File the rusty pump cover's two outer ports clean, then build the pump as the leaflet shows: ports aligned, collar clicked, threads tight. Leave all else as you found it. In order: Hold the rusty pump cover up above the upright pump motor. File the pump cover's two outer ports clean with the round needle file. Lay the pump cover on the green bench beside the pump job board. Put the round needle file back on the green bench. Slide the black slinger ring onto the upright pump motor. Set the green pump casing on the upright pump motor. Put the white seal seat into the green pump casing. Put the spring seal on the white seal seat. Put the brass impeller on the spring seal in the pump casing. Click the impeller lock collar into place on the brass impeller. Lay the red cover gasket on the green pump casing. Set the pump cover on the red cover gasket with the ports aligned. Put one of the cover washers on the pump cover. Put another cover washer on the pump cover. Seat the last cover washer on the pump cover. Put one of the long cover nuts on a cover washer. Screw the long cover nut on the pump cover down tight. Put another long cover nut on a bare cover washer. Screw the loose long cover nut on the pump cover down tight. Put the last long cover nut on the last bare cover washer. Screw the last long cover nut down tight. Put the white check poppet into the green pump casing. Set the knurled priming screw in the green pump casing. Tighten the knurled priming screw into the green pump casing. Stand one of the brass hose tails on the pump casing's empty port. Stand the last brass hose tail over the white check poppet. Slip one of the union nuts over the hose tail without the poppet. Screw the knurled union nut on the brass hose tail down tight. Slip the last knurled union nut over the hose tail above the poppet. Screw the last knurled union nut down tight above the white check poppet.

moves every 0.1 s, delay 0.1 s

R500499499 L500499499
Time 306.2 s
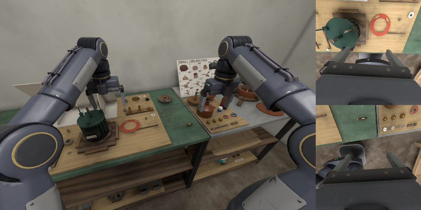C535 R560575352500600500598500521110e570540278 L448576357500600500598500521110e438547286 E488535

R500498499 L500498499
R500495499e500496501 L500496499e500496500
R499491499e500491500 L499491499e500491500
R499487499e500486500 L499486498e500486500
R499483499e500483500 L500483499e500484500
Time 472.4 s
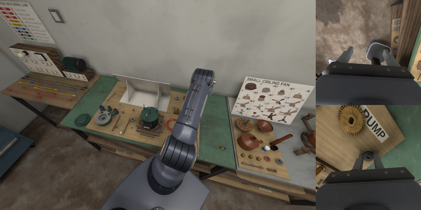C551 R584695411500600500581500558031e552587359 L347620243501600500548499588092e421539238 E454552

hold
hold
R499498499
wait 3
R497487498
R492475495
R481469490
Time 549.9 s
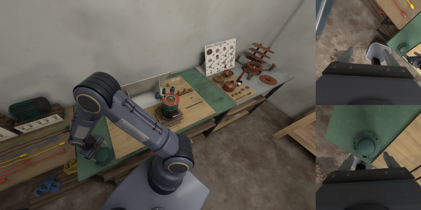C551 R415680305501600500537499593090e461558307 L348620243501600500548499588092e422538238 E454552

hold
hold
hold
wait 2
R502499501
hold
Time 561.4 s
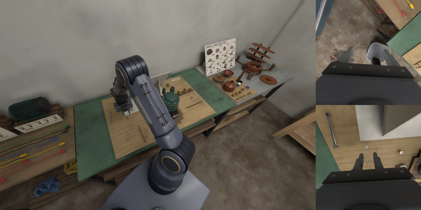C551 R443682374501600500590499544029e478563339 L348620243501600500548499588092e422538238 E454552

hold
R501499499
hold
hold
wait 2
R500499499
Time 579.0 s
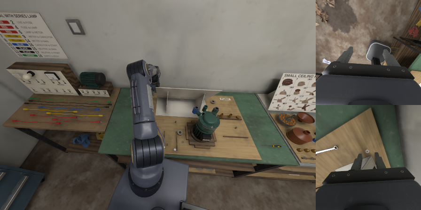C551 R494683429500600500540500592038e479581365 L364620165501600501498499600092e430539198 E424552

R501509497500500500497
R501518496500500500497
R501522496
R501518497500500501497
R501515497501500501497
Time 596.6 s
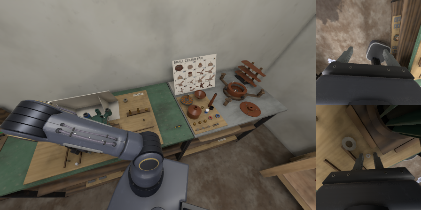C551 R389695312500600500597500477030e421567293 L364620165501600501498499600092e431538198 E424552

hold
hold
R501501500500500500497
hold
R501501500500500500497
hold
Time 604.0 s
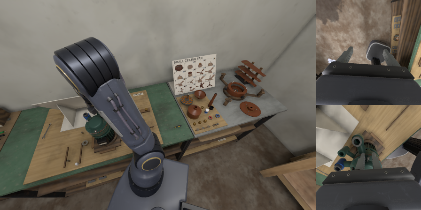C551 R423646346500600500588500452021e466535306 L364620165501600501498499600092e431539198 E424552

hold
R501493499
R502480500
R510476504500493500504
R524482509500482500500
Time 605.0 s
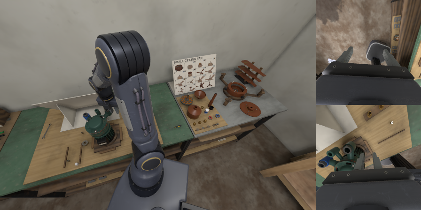C551 R442646354500600499600500497025e482534314 L364620165501600501498499600092e430539198 E424552

R539539515501472500500
R540539516501472500500
R540538516500472500500
R539537516500472500500
R537536515500473500500
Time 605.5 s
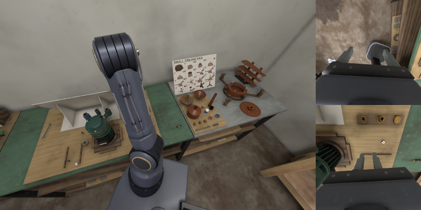C551 R462667362500600500589500546025e474542328 L364620165501600501498499600092e430539198 E424552

R532531513501478500500
R526524510501483500500
R517515506501488500500
R508506502
hold
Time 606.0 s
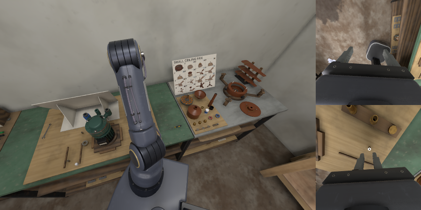C551 R475681367500600500569500572025e477549340 L364620165501600501498499600092e430539198 E424552

hold
hold
hold
R501511501
R501521501
R500523501
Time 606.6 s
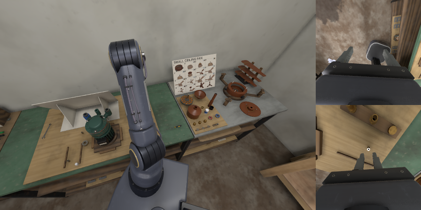C551 R475684368500600500569500572025e476552344 L364620165501600501498499600092e430539198 E424552

R500519501500500500500
R500515500
R501512499
R501507500
hold
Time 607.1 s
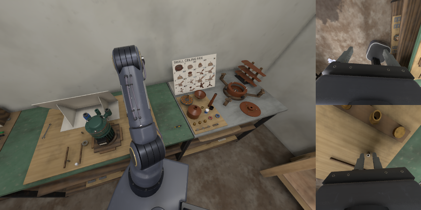C551 R475693368500600500569500572025e475558350 L364620165501600501498499600092e430539198 E424552

hold
R500499499500500500475
hold
hold
hold
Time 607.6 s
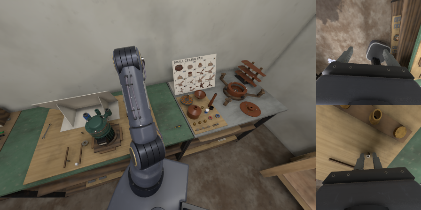C551 R475693368500600500569500572018e474558350 L364620165501600501498499600092e430539198 E424552

hold
hold
hold
hold
R499488499500499500500
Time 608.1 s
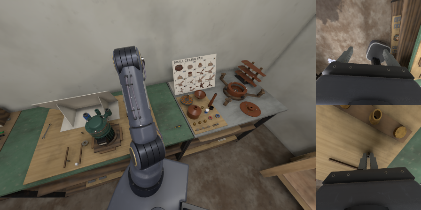C551 R475693368500600500569500572009e474558350 L364620165501600501498499600092e430539198 E424552

R496477497500497500500
R487469492500490500500
R477466488500483500500
R471464486500479500500
R469463485500477500500
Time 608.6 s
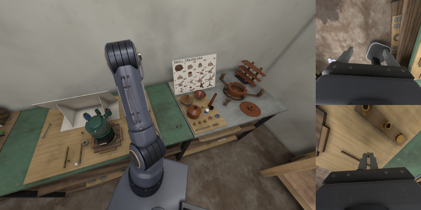C551 R464676364500600500548500588009e474546336 L364620165501600501498499600092e431539198 E424552

R469464485500477500500
R468463485500476500500
R469463484500477500500
R468462485500477500500
R468462485499476500500
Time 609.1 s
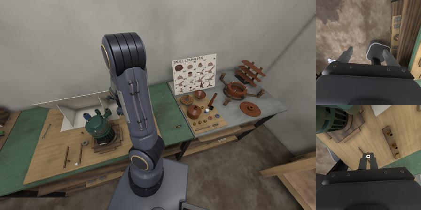C551 R448658357500600501511499599009e483537322 L364620165501600501498499600092e430539198 E424552

R468463484499476500500
R468463484500476500500
R469465485500477500500
R468468485500477500500
R470475486500478500500
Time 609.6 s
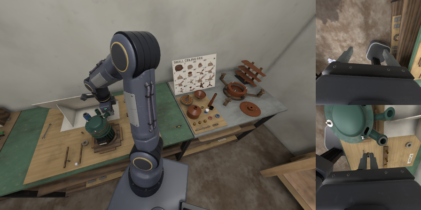C551 R431639349500600500467500595009e488535319 L364620165501600501498499600092e430539198 E424552

R475485488499481500500
R480492490499485500500
R489497494500492500500
hold
R501500499500500501500
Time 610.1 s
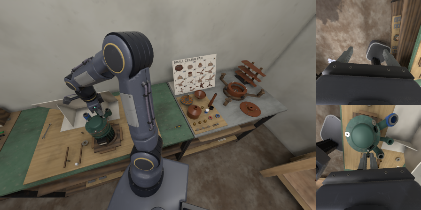C551 R422635345501600500447500585009e484536319 L364620165501600501498499600092e431539198 E424552

hold
hold
R511501505
R522506510
R531515514
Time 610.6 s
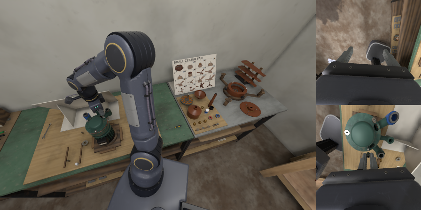C551 R427636347500600500448500585009e487535319 L364620165501600501498499600092e431539198 E424552

R533524515
R535532516
R535536516
R534536515
R534537515
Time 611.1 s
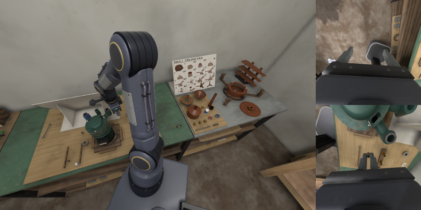C551 R444653355500600500448500585009e485537321 L364620165501600501498499600092e430539198 E424552

R534537515
R534537515
R534536516
R534536515
R533535515
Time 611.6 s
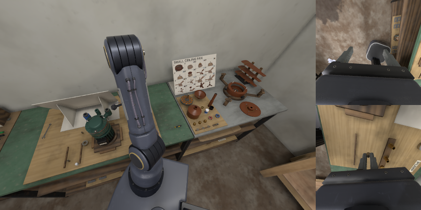C551 R462673363500600500448500585009e477544333 L364620165501600501498499600092e430539198 E424552

R532533514
R527528512
R520521509
R513516505
R507513502
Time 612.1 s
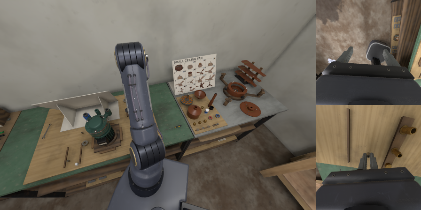C551 R475688369500600500448500585009e479554346 L364620165501600501498499600092e430539198 E424552

R503511501
R501511500
R500509499
R501507499
hold
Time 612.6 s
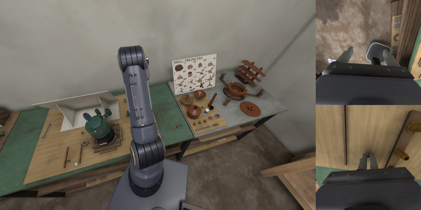C551 R475693369500600500448500585009e478558351 L364620165501600501498499600092e430539198 E424552

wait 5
R500499498
hold
hold
hold
R501500500500500500513
hold
hold
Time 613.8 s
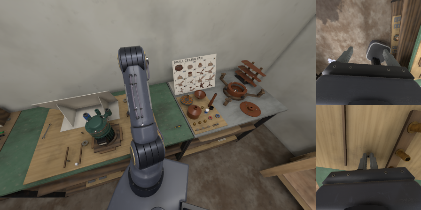C551 R475693369500600500448500585009e478559351 L364620165501600501498499600092e430539198 E424552

hold
R501499499
hold
R501493499
R500483499
R494472496500499500500
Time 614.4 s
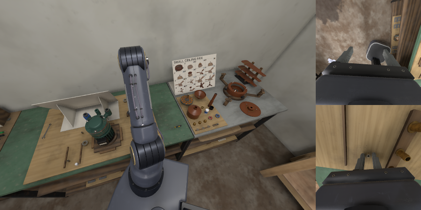C551 R475691369500600500448500585022e479556348 L364620165501600501498499600092e430539198 E424552

R484466492500497500500e494475470
R475464488500495500500e493474467
R470463486500494500500
R469462485500494500500
R469464484500494500500
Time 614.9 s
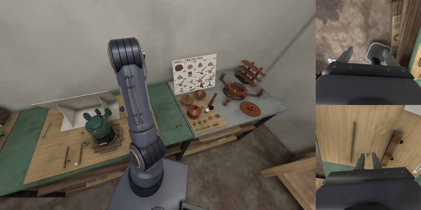C551 R464673364500600500441500581022e478543332 L364620165501600501498499600092e431539198 E424552

R469464485500494500500
R468463485500494500500
R468462485500494500500
R469464485499494500500
R468464485499494500500
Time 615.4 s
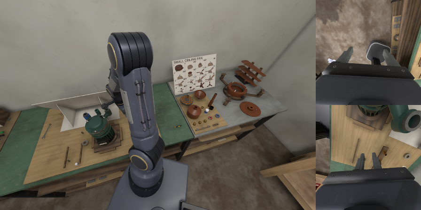C551 R446653356500600501433500574022e487536321 L364620165501600501498499600092e430539198 E424552

R467464485500493500500
R466469484500493501500
R465476483500494501500
R469486485499495500500
R474494487499495500500
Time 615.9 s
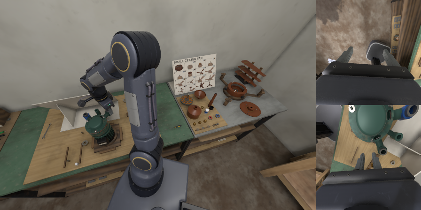C551 R428638348500600500425500566022e486536319 L364620165501600501498499600092e430539198 E424552

R483499492500496500500
R494500496
hold
hold
hold
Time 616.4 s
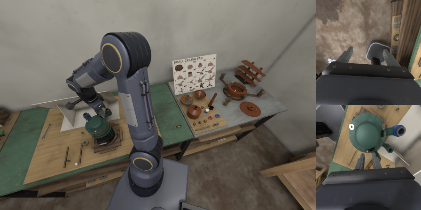C551 R422637345500600500422500562022e483536320 L364620165501600501498499600092e431539198 E424552

hold
hold
R501499500
R501499501
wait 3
R501505499500496500496
